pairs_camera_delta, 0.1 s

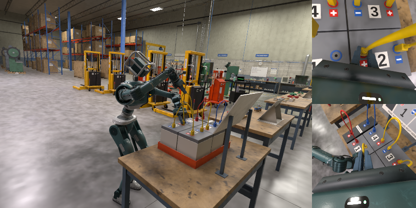R 225 -95 1354, 59 69 42, 37 23 -90, 6. L 224 150 1416, 24 89 -38, -90 5 -44, 19. Base. Camera 665, 7 -97 -22

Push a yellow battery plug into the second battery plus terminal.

R: position x=-1 y=-1 z=+0 rotation rx=+0.0 ry=+0.0 rz=-0.1 grip=-6 | L: position x=-1 y=-3 z=+1 grip=+30 | base forward=+0 left=+0 turn_left=+0.0
